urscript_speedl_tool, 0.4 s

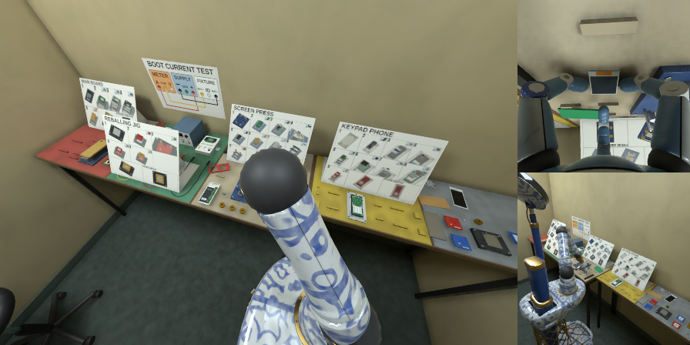R 73 714 414, 13 92 38, -65 -21 73, 49, tips 0 -33 134, 28 16 134, -28 16 134. Base. Camera 726, 0 77 64, 100 0 0

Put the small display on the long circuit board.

speedl(in_tool([0.002, -0.001, 0.000, -0.01, -0.03, -0.03]), a=5)
rq_move(183)
set_thumb([0.000, 0.012, -0.003])
set_index([-0.011, -0.006, -0.003])
set_middle([0.011, -0.004, -0.004])
set_base([0.000, 0.000, 0.000])
